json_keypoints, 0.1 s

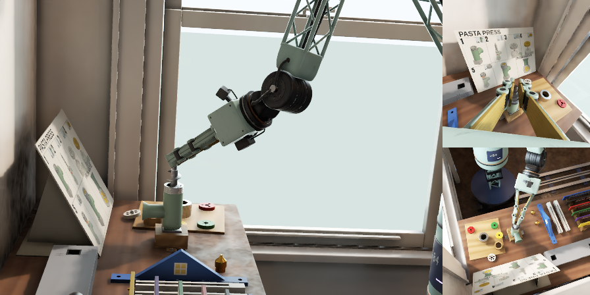R 804 -58 223, 65 -48 -58, -59 -80 0, 11. Camera 887 1665 674, -10 -97 -24, -99 9 7
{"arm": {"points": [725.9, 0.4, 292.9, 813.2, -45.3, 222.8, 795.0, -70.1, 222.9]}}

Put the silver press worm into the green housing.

{"arm": {"points": [725.9, 0.2, 267.1, 810.0, -49.6, 196.8, 798.2, -65.7, 196.9]}}
